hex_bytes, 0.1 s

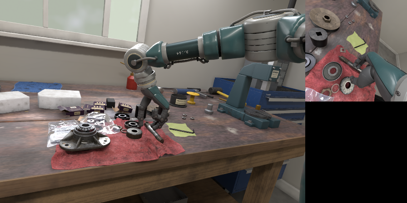R 22 248 621, -18 98 -7, 91 19 36, 31, tips 15 24 124, 23 69 125, 6 70 125, -10 40 66, -22 39 59. Camera 1147, 4 26 96, 99 -15 0

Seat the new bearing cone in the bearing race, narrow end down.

8037F37C1800800800ABA800800800800800800800800800800800800800800800
